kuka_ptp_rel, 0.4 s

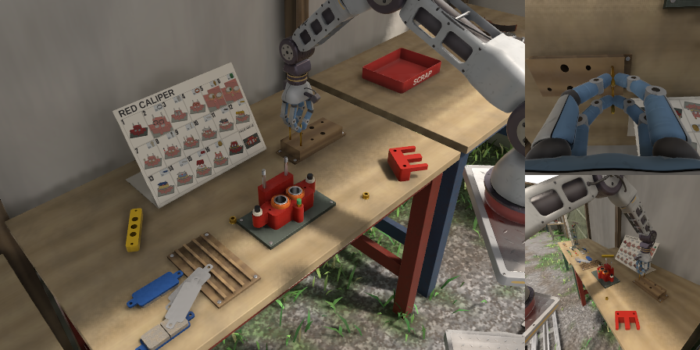R joints 40 58 75 0 46 -89, 716 -441 933, 0 0 -100, 66 75 0, 2, tips 18 -8 147, 18 10 147, -18 6 145, -18 -6 146. Torso joints 548. Base. Camera 626 873 1752, 12 -78 -61, -99 -12 -5

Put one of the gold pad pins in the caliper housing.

PTP_REL {A1 -0.06, A2 -3.69, A3 0.60, A4 -0.01, A5 3.08, A6 0.07}
GRIP(0.1)
SET_thumb({thumb_x 0.0, thumb_y 2.8, thumb_z -1.0})
SET_index({index_x 0.0, index_y -4.2, index_z -1.9})
SET_middle({middle_x 0.0, middle_y -4.3, middle_z -1.6})
SET_ring({ring_x 0.0, ring_y 4.3, ring_z -1.6})
